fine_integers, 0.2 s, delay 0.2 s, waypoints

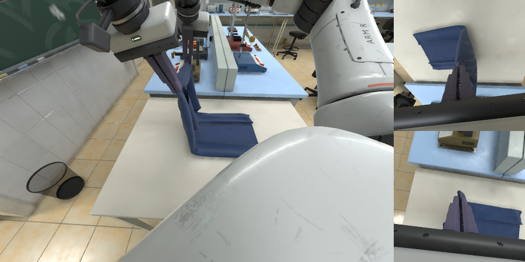R 605 -399 1119, 37 -23 -90, -65 -75 -7, 5. L 424 -220 1138, 6 -42 -90, 71 65 -25, 3. Base. Head -40 48. Camera 131 -51 1326, 51 -43 -74, -64 -77 0
60456,-39907,111921,27819,-10660,6743,469,42352,-21979,113792,10900,26466,-5504,316,0,0,0,-6959,8375

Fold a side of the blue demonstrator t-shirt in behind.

59286,-41356,111605,27735,-10673,6528,330,40838,-23125,113407,10819,26573,-5137,273,-21,2,-3,-6952,8376
